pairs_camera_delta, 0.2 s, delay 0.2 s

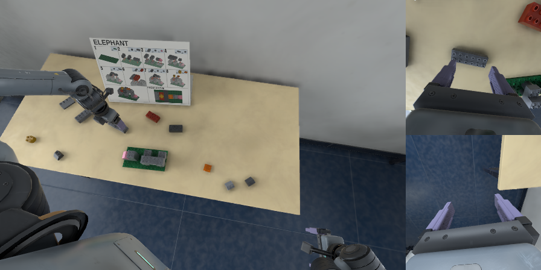R 366 374 633, 0 36 93, 7 -93 36, 94. L -404 -54 877, 0 37 93, 91 39 -16, 77. Base. Camera 863, 0 -36 -93

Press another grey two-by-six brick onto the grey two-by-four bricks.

R: position x=+0 y=+0 z=+0 | L: position x=-7 y=-3 z=+23 rotation rx=+0.5 ry=+0.8 rz=+2.0 grip=+17 | base forward=+0 left=+0 turn_left=+0.0
